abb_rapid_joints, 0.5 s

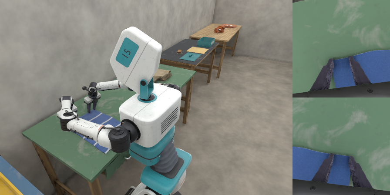R joints 88 1 -101 35 -95 66 37, 707 -80 819, 35 0 -94, 1 -100 0, 44. L joints 89 12 -101 45 -95 65 36, 705 143 819, 34 0 -94, 0 -100 0, 44. Torso joints 290. Base. Camera -392 631 1681, 51 -68 -52, -81 -58 -2
T_ROB_R: MoveAbsJ [87.8,1.2,-100.7,35.1,-94.6,65.6,36.7], vmax, fine, tool0;
T_ROB_R: g_MoveTo 44.2;
T_ROB_L: MoveAbsJ [88.7,12.1,-100.7,45.3,-94.8,64.8,36.3], vmax, fine, tool0;
T_ROB_L: g_MoveTo 44.5;
Set_torso [290.5];
Set_base [0.0,0.0,0.0];

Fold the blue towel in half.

T_ROB_R: MoveAbsJ [87.3,0.2,-100.7,34.0,-94.7,65.0,36.6], vmax, fine, tool0;
T_ROB_R: g_MoveTo 30.3;
T_ROB_L: MoveAbsJ [88.3,11.3,-100.7,44.3,-94.9,64.4,36.2], vmax, fine, tool0;
T_ROB_L: g_MoveTo 30.5;
